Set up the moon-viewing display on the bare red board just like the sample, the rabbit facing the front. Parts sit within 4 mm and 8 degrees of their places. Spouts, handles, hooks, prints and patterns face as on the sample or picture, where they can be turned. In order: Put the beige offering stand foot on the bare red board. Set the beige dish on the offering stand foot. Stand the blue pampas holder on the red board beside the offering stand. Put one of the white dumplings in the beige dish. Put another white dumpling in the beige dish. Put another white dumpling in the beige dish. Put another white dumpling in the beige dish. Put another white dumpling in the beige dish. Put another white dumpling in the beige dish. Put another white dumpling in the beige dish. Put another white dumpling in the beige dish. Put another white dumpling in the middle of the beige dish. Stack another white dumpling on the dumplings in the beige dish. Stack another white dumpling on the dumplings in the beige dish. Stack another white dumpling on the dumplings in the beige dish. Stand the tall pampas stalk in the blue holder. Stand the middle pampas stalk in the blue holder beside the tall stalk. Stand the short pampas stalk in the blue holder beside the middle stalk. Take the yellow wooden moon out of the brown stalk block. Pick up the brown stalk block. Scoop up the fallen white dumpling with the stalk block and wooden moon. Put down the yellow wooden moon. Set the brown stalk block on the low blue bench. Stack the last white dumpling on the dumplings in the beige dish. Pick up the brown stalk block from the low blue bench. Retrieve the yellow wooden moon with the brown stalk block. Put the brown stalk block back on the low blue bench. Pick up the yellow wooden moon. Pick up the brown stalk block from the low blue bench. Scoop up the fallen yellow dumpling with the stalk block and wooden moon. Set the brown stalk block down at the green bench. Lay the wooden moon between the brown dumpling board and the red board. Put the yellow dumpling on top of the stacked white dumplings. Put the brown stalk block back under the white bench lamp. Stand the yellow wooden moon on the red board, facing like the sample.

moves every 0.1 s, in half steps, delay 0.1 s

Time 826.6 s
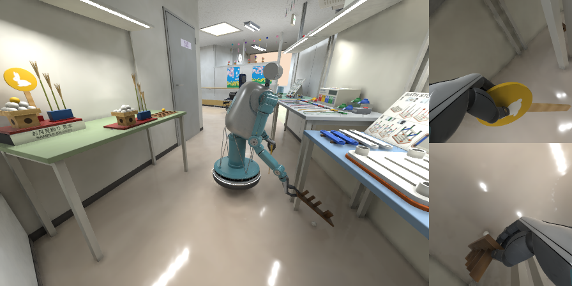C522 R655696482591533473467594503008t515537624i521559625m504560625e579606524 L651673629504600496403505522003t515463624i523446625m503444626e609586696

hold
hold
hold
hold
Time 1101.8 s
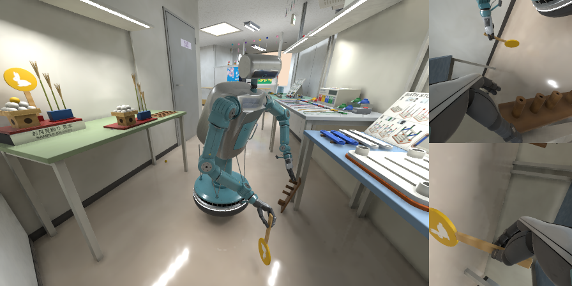C522 R575681401512554417597511521003t515537624i521554626m504554625e492604433 L652671504543588480535504594096t515510624i521397625m504397625e643566570

hold
hold
B496502503
B485508510
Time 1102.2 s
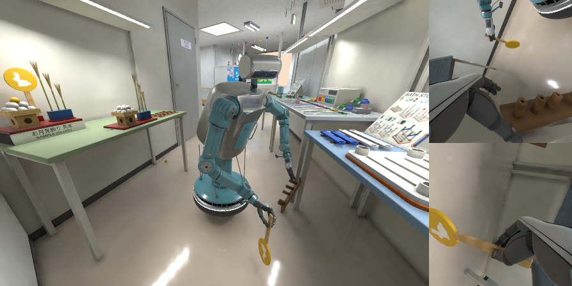C522 R575681402512554417597511521003t515537624i521554626m504554625e492604433 L651670504543588480535504594096t515510624i521397625m504397625e643566571

B472515518
B462520524
L500500500 B459521526
B464518523
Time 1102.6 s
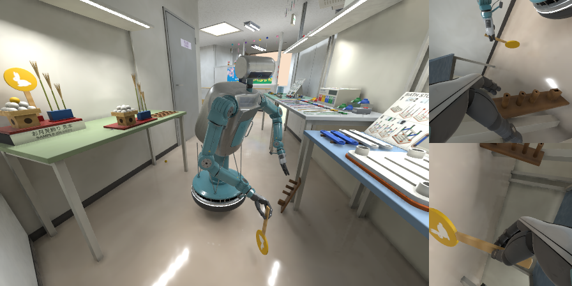C522 R575681418517554418596511527003t515537624i521554626m504554625e490604443 L645671525544588483530504595096t515510624i521397625m504397625e635566588

B477511515
B492506507
B498510509
B497523521
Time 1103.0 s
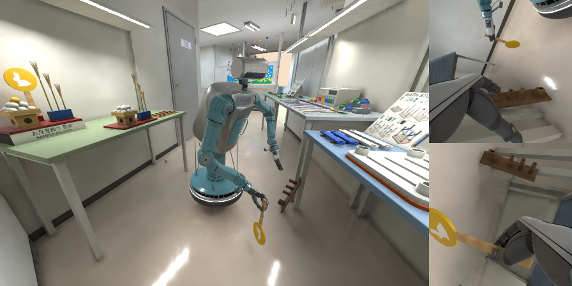C522 R575681430520554419595511531003t515537624i521554626m504554625e488604453 L641670540545588484526504597096t515510624i521397625m504397625e626566605

B492538535
B488549545
B486555549
B487554548
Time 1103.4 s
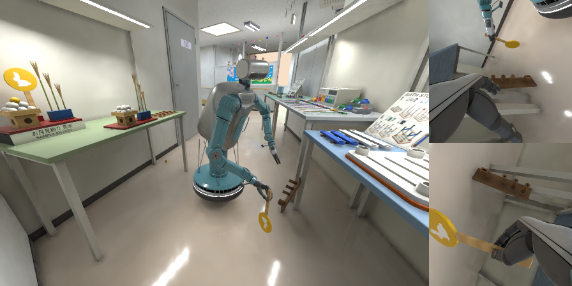C522 R592681456529554421591511541003t515537624i521554626m504554625e501604466 L645671572546588490515504599096t515510624i521397625m504397625e623566631

B488548543
B491538535
B494525523
B497510510
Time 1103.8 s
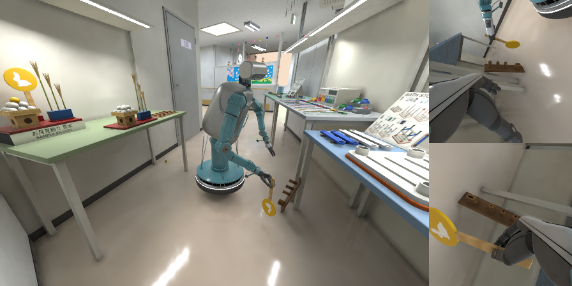C522 R607681487538554425585511552003t515537624i521554626m504554625e516604487 L645671609547588495503504600096t515510624i521397625m504397625e615566667

hold
hold
hold
hold
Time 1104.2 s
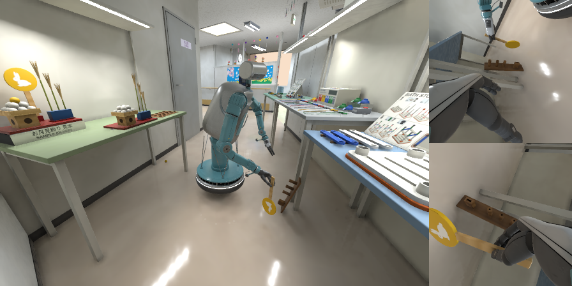C522 R607681488539554426585511552003t515537624i521554626m504554625e518604490 L644671610547588496502504600096t515510624i521397625m504397625e614566671

hold
L500500500 B496500502
B485501507
B470501513
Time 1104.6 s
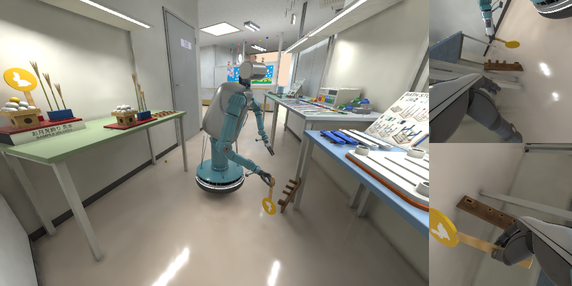C522 R606682489539555426584511553003t515537624i521554626m504554625e517604490 L643671611547588496501504600096t515510624i521397625m504397625e613566671

B457501520
B448501524
B444501526
B445501525
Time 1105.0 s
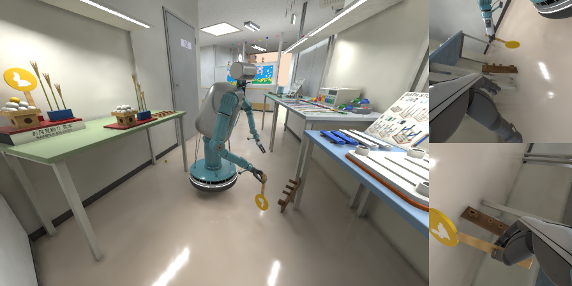C522 R593681501544554429581511558003t515537624i521554626m504554625e506604496 L622671625547588499495504600096t515510624i521397625m504397625e591566682

B451501522
B462501517
B477501511
B492501505
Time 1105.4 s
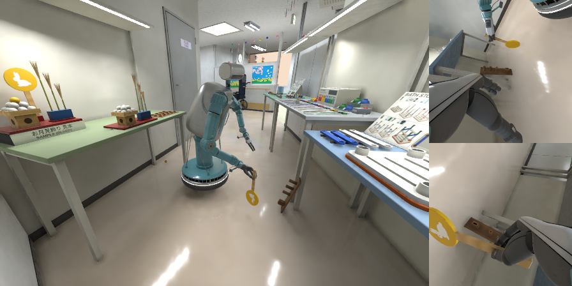C522 R578681513548554431577511563003t515537624i521554626m504554625e490604502 L599670638548588502489504599096t515510624i521397625m504397625e563566694

hold
hold
hold
hold
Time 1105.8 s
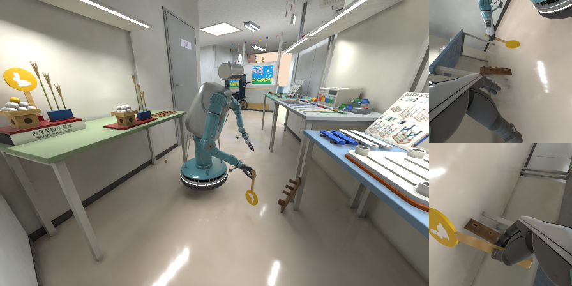C522 R578681513549554432577511563003t515537624i521554626m504554625e489604503 L598671639547588502488504599096t515510624i521397625m504397625e560566695

Lt500498500i500501500m500501500
L502500500t500492500i500508500m500507500
L506502501502496502500t500487500i500513500m500512500
L510504502501494506500t500487500i500513500m500513500
L512506500500492508500t500488500i500511500m500512500
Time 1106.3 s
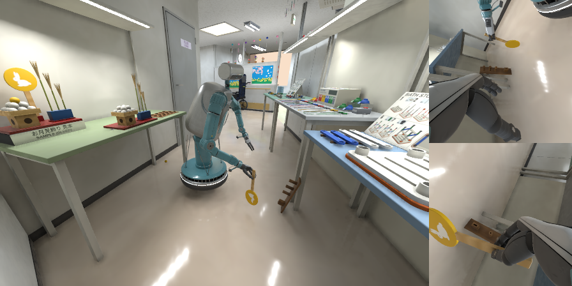C522 R578681513549554432577511563003t515537624i521554626m504554625e489604503 L599671639547588503487503599082t515502624i521405625m504403625e560566695

L516506501500490510500t500494500i500506500m500505500
L515508499500488512500t500496500m500505500
L513508496499488514500t500495500i500504500m500502500
L511506494497490514500t500499500i500501500
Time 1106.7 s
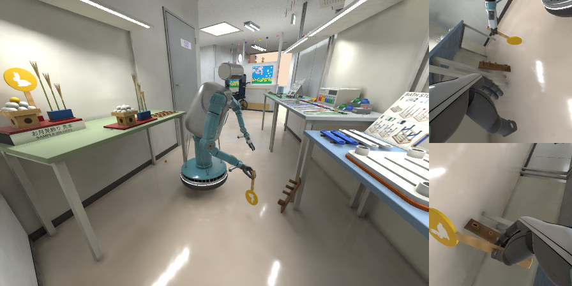C522 R578681513549554432577511563003t515537624i521554626m504554625e489604503 L601672639540592506480502598062t515492624i521416625m504414625e562567694

L508504491495492513500m500501500
L506502489495490515500
L505502485495490515500
L504502482493492515500
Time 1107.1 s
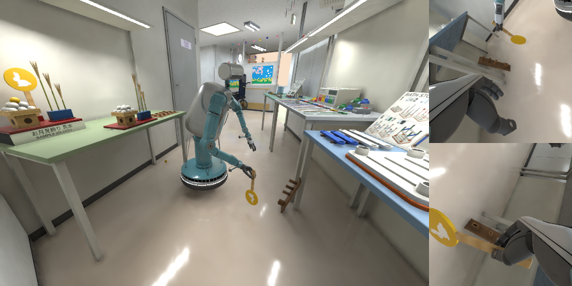C522 R578681513549554432577511563003t515537624i521554626m504554625e489604503 L603673638529595506473502596059t515490624i521417625m504416625e563568692

L500502480491492515500e473528501
L500500480489492514500e451540500
L498498477487494514500e456538497
L499496475487494514500e473528494
